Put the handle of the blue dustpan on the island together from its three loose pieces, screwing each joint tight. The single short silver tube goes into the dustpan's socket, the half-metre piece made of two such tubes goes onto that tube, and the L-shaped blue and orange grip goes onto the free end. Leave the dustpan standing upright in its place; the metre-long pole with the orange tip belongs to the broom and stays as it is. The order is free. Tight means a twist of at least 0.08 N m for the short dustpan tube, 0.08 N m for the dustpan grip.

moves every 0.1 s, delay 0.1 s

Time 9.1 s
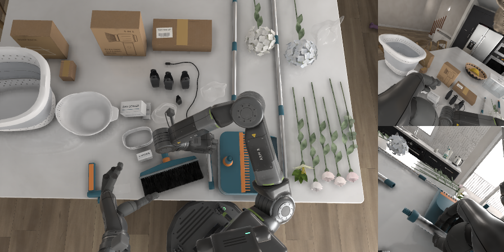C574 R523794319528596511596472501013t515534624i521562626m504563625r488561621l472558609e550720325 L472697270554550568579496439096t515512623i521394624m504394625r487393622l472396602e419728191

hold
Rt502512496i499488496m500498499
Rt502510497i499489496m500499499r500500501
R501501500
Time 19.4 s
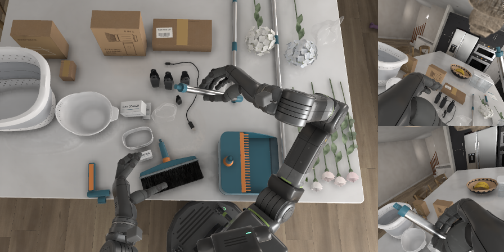C574 R517684325420559487477490597014t516531624i521560626m504560625r487559621l472557610e608720322 L480706278562547563565515425090t515505625i521404627m504397625r488400622l472400605e417739196

R504495497497483507500t499518494r501496498 L516522519510513507500t500499499i500503499m500505500r500502500l500502501
R505497497496483507500 L516522518510513507500t500493501i500502500r500504500
R505500496496483507500 L515522517510514507500t500499500i500498499m500502500l501507503
R505502496495483507500 L515521517510514507500t500494499i500503499m500507500r500507500l501509503
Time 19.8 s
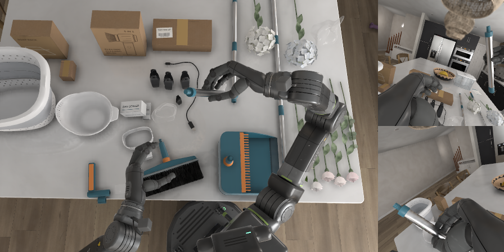C574 R519682324421549464454491588014t516531624i521560626m504560625r488559621l472557610e610727325 L488716287569546556546532417082t515501625i521405626m504403625r488403622l472403606e416752203

R505503495495482506500 L515521517510513507500t500493499i500509499m500512500r500505500
R505505494495482506500 L515522516510513507500t500491500i500511500m500512500r500507500l500506501
R506507493494483506500 L514522516510513507500t500495500i500505500m500505500r500505500
R506510492493483505500e507515501 L515522516510513507500t500496500i500505500m500504500r500505500l500503500
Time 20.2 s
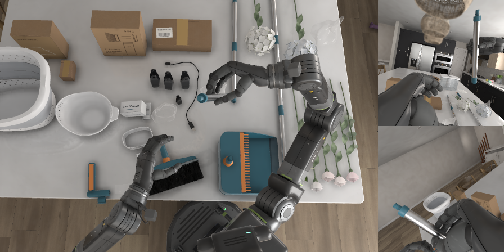C574 R522683321429538441433491574014t516531624i521560626m504560625r488559621l472557610e612735327 L495725294575546548524549416065t515493624i521412625m504414625r488410622l473412609e418764209

R507512492493482505500e508515500 L515522516510513507500t500493500i500504500m500502500r500505500
R507513492494483504500 L515521515510514507500t500499500i500502500r500502500
R507516491493483504500 L514521515510514507500t500493500i500504500m500502500r500502500
R507518490493483503500 L514521514510513507500t500502500i500501500m500501500
